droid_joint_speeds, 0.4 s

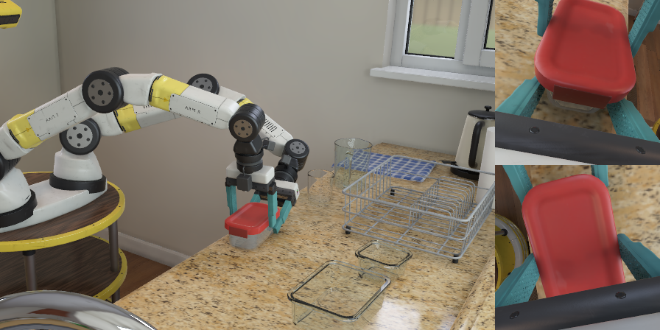R joints -28 57 -13 51 13 73 100, 721 135 61, -1 17 -98, 99 12 1, 97. L joints 42 62 39 68 17 69 -110, 715 191 20, 10 -86 -50, -99 -12 0, 77. Camera 1434 -1044 649, -50 81 -31, 84 54 3

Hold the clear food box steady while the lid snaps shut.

[0.00, -0.01, 0.00, 0.01, 0.00, 0.00, 0.00, 0.00, 0.00, 0.00, 0.00, 0.01, 0.00, 0.00, 0.00, 0.00]
